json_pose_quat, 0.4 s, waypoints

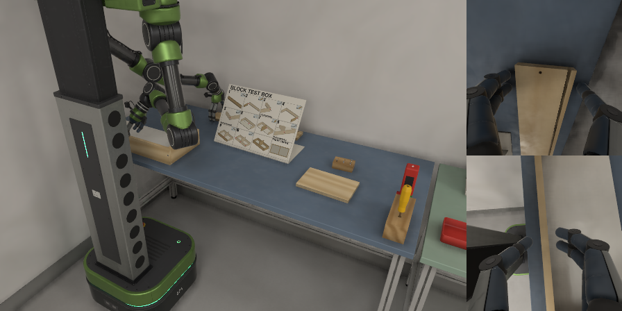R 132 61 120, 6 50 -86, 100 0 7, 36, tips 0 -27 146, 12 26 147, -12 26 146. L 684 -61 16, -1 0 -100, 100 1 -1, 105, tips 0 62 145, 12 -60 146, -12 -60 147. Base. Camera -986 -1157 905, 74 44 -50, 51 -86 -1
{"right": {"position": [0.132, 0.061, 0.120], "rotation": [0.158, -0.677, -0.688, -0.207], "gripper": 0.036, "thumb": [0.000, -0.027, 0.146], "index": [0.012, 0.026, 0.147], "middle": [-0.012, 0.026, 0.146]}, "left": {"position": [0.684, -0.061, 0.016], "rotation": [0.001, -0.704, -0.710, 0.004], "gripper": 0.105, "thumb": [0.000, 0.062, 0.145], "index": [0.012, -0.060, 0.146], "middle": [-0.012, -0.060, 0.147]}, "base": [0.000, 0.000, 0.000]}

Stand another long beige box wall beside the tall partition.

{"left": {"rotation": [0.001, -0.705, -0.710, 0.003], "gripper": 0.092, "thumb": [0.000, 0.055, 0.145], "index": [0.012, -0.053, 0.146], "middle": [-0.012, -0.056, 0.147]}}
